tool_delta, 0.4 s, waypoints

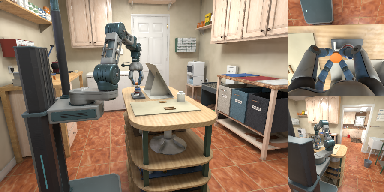R -65 224 1315, 0 100 -1, 59 1 81, 33, tips 0 -26 157, 26 0 157, 0 26 157, -26 0 156. Base. Camera 356, -1 25 97, 100 2 0

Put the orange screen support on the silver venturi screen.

R529549511499500499485t500507497i491500497m500489495r510500496
